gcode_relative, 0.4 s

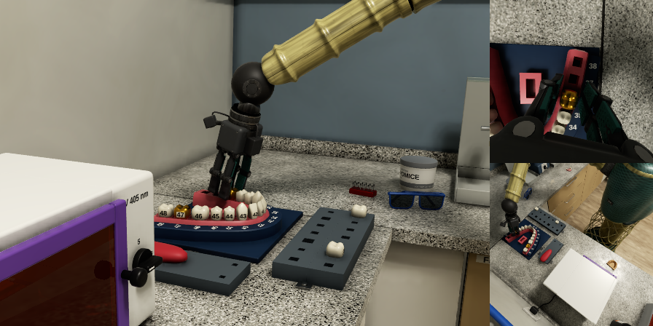R 913 -211 68, 26 3 -96, 12 -99 0, 40. Base. Camera 117 578 380, 67 -71 -23, -72 -69 2

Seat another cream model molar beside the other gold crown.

G91 G1 X0.1 Y0.5 Z3.2 A0.0 B0.0 C0.0 S44.8
